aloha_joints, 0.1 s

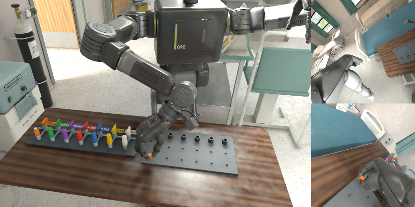R joints 102 25 -115 90 -104 99 -38, 516 -204 908, 0 0 -100, 21 -98 0, 6, tips 15 36 124, 24 57 126, 6 58 125, -10 40 62, -21 40 56. L joints 120 65 -64 120 95 -107 56, 354 269 1225, 0 0 -100, -100 0 0, 96, tips 15 12 123, 21 -106 124, 4 -106 125, -13 -107 122, -28 -104 102. Torso joints 283. Base. Camera 1052 -239 1476, -82 8 -57, 9 100 0
[2.100, 1.126, -1.124, 2.103, 1.663, -1.865, 0.976, 1.00, 0.015, 0.012, 0.123, 0.021, -0.106, 0.124, 0.004, -0.106, 0.125, -0.013, -0.107, 0.122, -0.028, -0.104, 0.102, 1.788, 0.439, -2.003, 1.575, -1.818, 1.724, -0.662, 0.06, 0.015, 0.036, 0.124, 0.024, 0.057, 0.126, 0.006, 0.058, 0.125, -0.010, 0.040, 0.062, -0.021, 0.040, 0.056, 0.283, 0.000, 0.000, 0.000]

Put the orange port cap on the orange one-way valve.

[2.101, 1.126, -1.123, 2.104, 1.664, -1.865, 0.977, 1.00, 0.015, 0.012, 0.123, 0.021, -0.106, 0.124, 0.004, -0.106, 0.125, -0.013, -0.107, 0.122, -0.028, -0.104, 0.102, 1.876, 0.491, -1.974, 1.633, -1.784, 1.775, -0.721, 0.00, 0.016, 0.048, 0.120, 0.023, 0.051, 0.124, 0.006, 0.053, 0.123, -0.010, 0.040, 0.061, -0.020, 0.039, 0.055, 0.283, 0.000, 0.000, 0.000]
